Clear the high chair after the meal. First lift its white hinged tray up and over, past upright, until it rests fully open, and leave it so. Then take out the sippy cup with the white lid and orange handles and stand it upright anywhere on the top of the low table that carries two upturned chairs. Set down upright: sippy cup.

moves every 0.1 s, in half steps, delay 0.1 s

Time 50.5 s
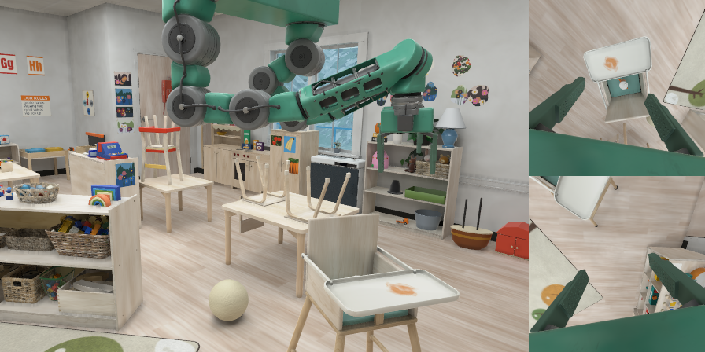C511 R585536473508600503590494456104e493501494 L611536558504600494402505520104e528510593

hold
B499500502
B498500507
B496500514
B494501522
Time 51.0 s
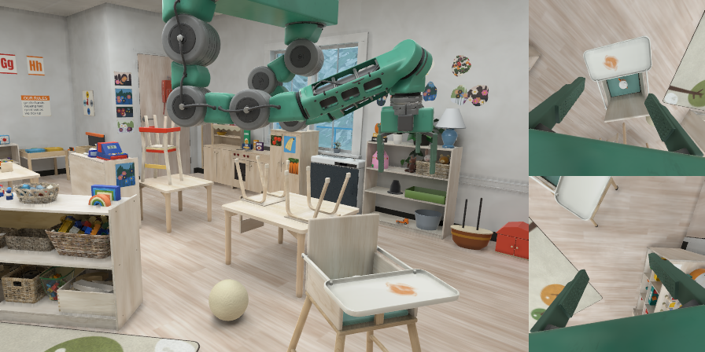C511 R586536474508600503590494458104e493501494 L611536560504600494402505518104e527510593

B492501529
B490501536
B488501543
B487501549
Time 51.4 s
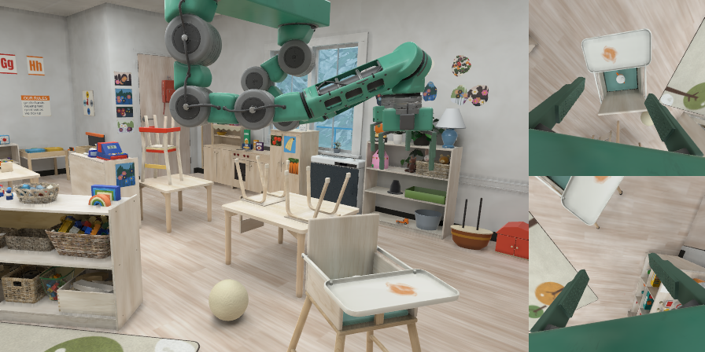C511 R589536486507600504594494466104e495501497 L607536574504600494401505509104e521510598

B485501554
B483501560
B482501564
B481500569
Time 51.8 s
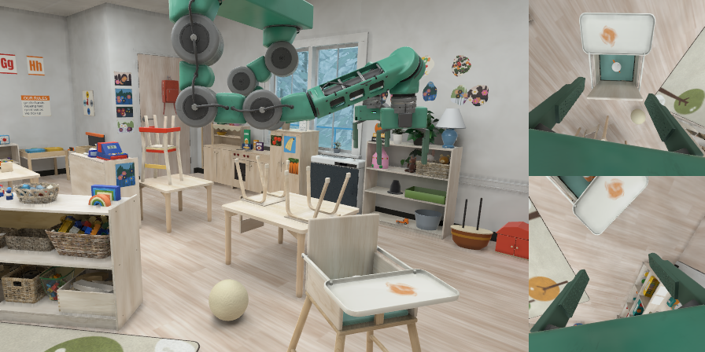C511 R594536508507600505598494482104e499501502 L596536597505600495400505492104e508510606

B480500573
B479501578
B478501580
B477501583
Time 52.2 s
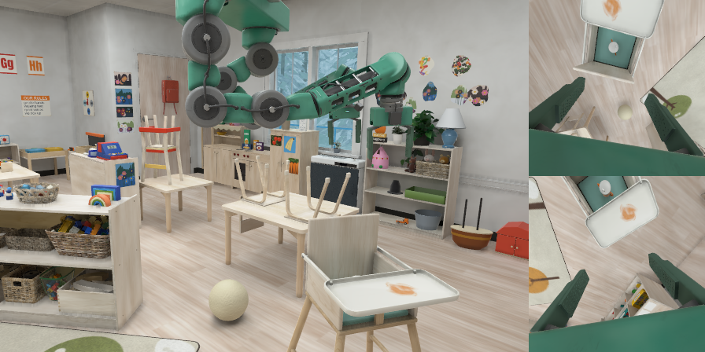C511 R594536537505600506600494505104e502501510 L576536625506600496405505470104e489510614

B476501584
B477501584
B477500585
B476500586
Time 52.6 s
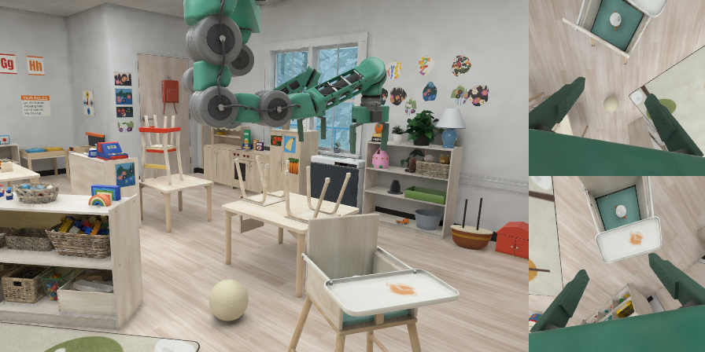C511 R586536569504600507595494529104e504501520 L547536650507600498415505447104e465510617

B477501584
B477501582
B478501580
B478501578
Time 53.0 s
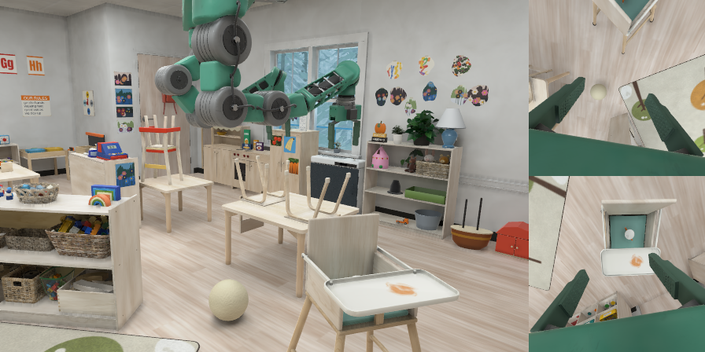C511 R570536598502600508585494552104e503501530 L512536666507600500431505428104e441510615

B479501575
B481501571
B482500566
B483500562
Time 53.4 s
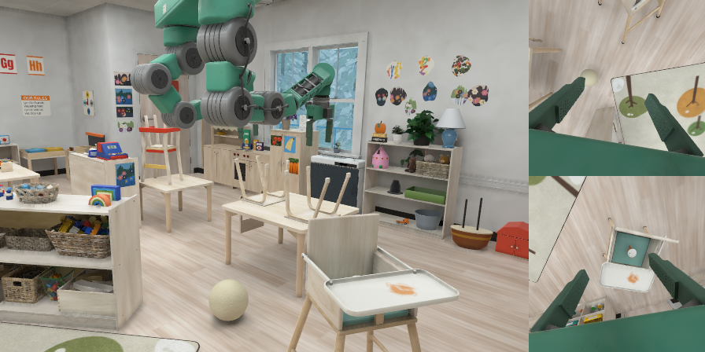C511 R551536619500600508572494570104e500501539 L479536674507600502448505415104e421510607

B484501556
B486501550
B488501544
B490501538
